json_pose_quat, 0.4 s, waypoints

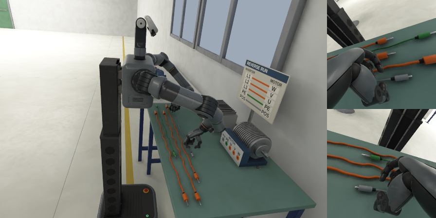R 397 -128 34, 1 -24 -97, -96 28 -8, 12, tips 17 27 107, 26 66 109, 6 44 75, -13 40 67. L 374 406 34, 0 24 -97, 92 37 9, 12, tips 17 -26 108, 26 -66 109, 6 -44 75, -13 -40 67. Base. Camera 27 -1107 784, 15 89 -43, 99 -12 9
{"right": {"position": [0.397, -0.128, 0.034], "rotation": [0.065, 0.591, -0.798, 0.100], "gripper": 0.012, "thumb": [0.017, 0.027, 0.107], "index": [0.026, 0.066, 0.109], "middle": [0.006, 0.044, 0.075], "ring": [-0.013, 0.040, 0.067]}, "left": {"position": [0.374, 0.406, 0.034], "rotation": [0.068, -0.550, -0.826, -0.100], "gripper": 0.012, "thumb": [0.017, -0.026, 0.108], "index": [0.026, -0.066, 0.109], "middle": [0.006, -0.044, 0.075], "ring": [-0.013, -0.040, 0.067]}, "base": [0.000, 0.000, 0.000]}

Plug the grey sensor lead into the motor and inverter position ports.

{"right": {"position": [0.397, -0.143, 0.022], "rotation": [0.065, 0.591, -0.798, 0.099], "index": [0.026, 0.066, 0.108]}, "left": {"position": [0.369, 0.429, 0.022], "rotation": [0.068, -0.550, -0.827, -0.100], "thumb": [0.017, -0.027, 0.107]}}
